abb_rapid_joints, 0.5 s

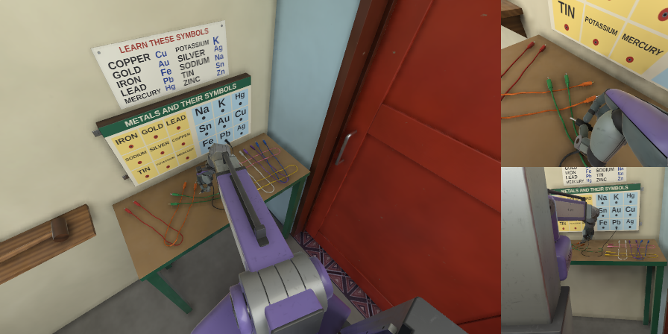R joints 25 77 64 23 -69 -23, 573 -141 46, -33 32 -89, 94 2 -34, 0, tips 18 37 104, 19 57 103, 7 33 73, -8 29 66, -17 31 58. Torso joints 656. Base. Camera 13 116 855, 48 -46 -74, -69 -72 0
MoveAbsJ [24.7,77.4,63.5,23.4,-68.7,-23.3], vmax, fine, tool0;
g_MoveTo 0.0;
Set_thumb [17.8,37.0,104.3];
Set_index [19.1,57.0,103.2];
Set_middle [6.8,33.0,72.8];
Set_ring [-8.1,29.1,66.1];
Set_little [-16.6,30.8,57.6];
Set_torso [656.5];
Set_base [0.0,0.0,0.0];

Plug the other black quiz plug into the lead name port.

MoveAbsJ [25.9,76.2,71.4,30.8,-70.8,-39.1], vmax, fine, tool0;
g_MoveTo 0.2;
Set_thumb [17.9,41.1,101.9];
Set_index [19.7,53.3,101.4];
Set_middle [6.8,33.2,72.9];
Set_ring [-8.3,29.2,64.6];
Set_little [-16.4,30.9,58.4];
Set_base [0.2,0.0,0.0];
